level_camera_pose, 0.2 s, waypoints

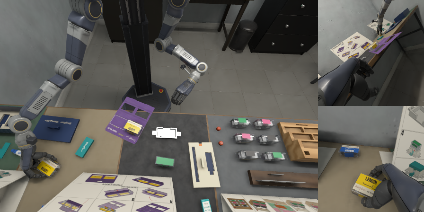R -518 747 92, 39 91 -16, -43 3 -90, 59, tips 16 8 124, 23 82 125, 6 81 126, -10 40 66, -22 39 60. L 110 778 486, -32 88 -34, 60 47 64, 37, tips 15 -21 124, 21 -73 125, 4 -73 125, -12 -73 122, -27 -75 109. Base. Camera 1570, 1 87 49, 100 -1 0
R371687273539591484457503410059t500500500i500500500m500500500r500500500l500500500 L527695371468588466560547564037t500500500i500500500m500500500r500500500l500500500 B500500500

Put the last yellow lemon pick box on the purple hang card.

R371686273539591484457503410042t500517499i500493500m500495499r500500497l501500497 Li500499500m500501500
